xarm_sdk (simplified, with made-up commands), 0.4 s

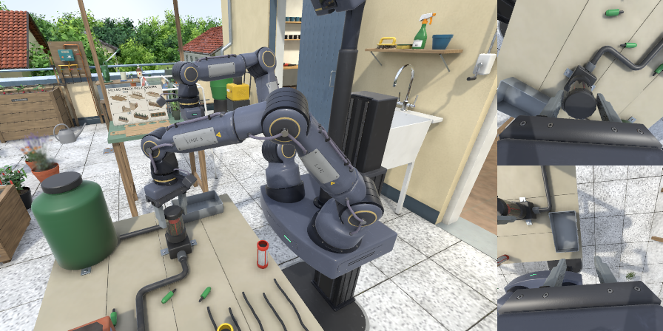R 390 -244 1076, 0 0 -100, 0 -100 0, 54. L 520 -24 940, 0 0 -100, 88 47 0, 63. Base. Camera 563 584 1386, -38 -81 -45, -90 43 -1
right.set_servo_cartesian([390.3, -244.1, 1075.5, -179.9, 0.3, -0.1])
right.set_gripper_position(417)
left.set_servo_cartesian([519.7, -24.0, 940.5, 179.9, 0.0, 118.3])
left.set_gripper_position(485)
base.move(0.0, 0.0, 0.0)

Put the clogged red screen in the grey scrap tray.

left.set_servo_cartesian([519.8, -24.3, 939.9, 180.1, 0.0, 65.2])
base.move(-0.1, 0.1, 0.0)
